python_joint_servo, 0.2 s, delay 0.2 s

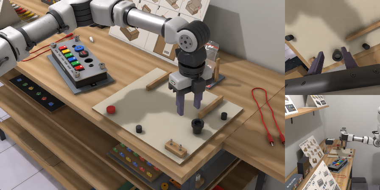R joints -4 96 90 92 83 90 21, 645 -368 80, -1 1 -100, 95 -32 -1, 47. Torso joints 633. Base. Camera -36 -823 736, 59 54 -60, 66 -75 -4
arm.servo_j([-0.064, 1.679, 1.574, 1.602, 1.457, 1.579, 0.362])
arm.gripper.move(0.047)
torso.move(0.633)
base.move(0.000, 0.000, 0.000)

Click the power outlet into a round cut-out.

arm.servo_j([0.026, 1.664, 1.595, 1.519, 1.478, 1.557, 0.356])
